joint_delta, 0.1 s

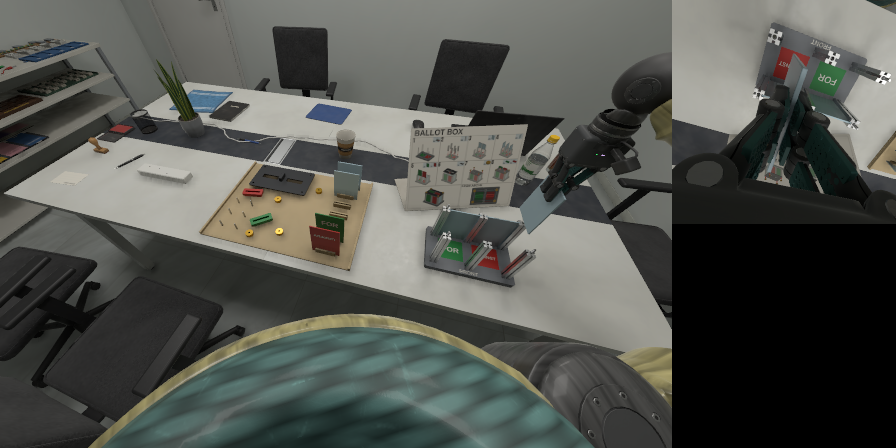R joints 104 107 96 124 -82 -109 47, 398 -624 316, 0 0 -100, 48 88 0, 3. Torso joints 617. Base. Head -15 51. Camera 123 -21 710, 61 -16 -78, -26 -97 0

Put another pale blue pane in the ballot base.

R497529492496484504481497 B500500500 E500500
